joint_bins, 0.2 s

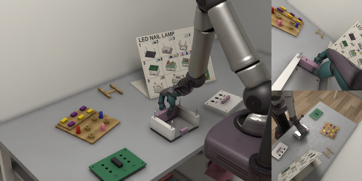R joints -2 41 -14 127 -24 -29 23, 479 -49 62, 3 1 -100, 100 -6 3, 11, tips 15 33 124, 24 58 126, 7 59 125, -10 43 56, -22 41 51. Torso joints 702. Base. Camera -357 961 891, 62 -61 -49, -69 -73 3

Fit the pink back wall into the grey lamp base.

129 129 128 127 127 128 129 0 128 128 128 128 128 128 128 128 128 128 128 128 128 128 128 128 128 128 128
